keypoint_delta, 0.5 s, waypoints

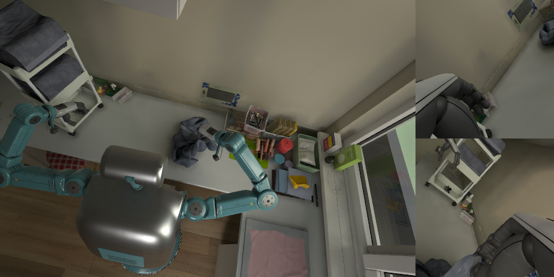R 91 878 473, -22 95 22, -69 -31 65, 1, tips 14 33 125, 22 49 125, 7 49 127. L -492 912 550, 8 99 15, -51 17 -85, 54, tips 15 -12 124, 21 -81 125, 4 -82 125. Camera 1928, 13 88 46, 99 -15 0

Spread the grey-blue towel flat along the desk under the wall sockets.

R451397508491493523501494519t505532487i495479489m498489493 L500500500498501496502499503t500500500i500500500m501500500
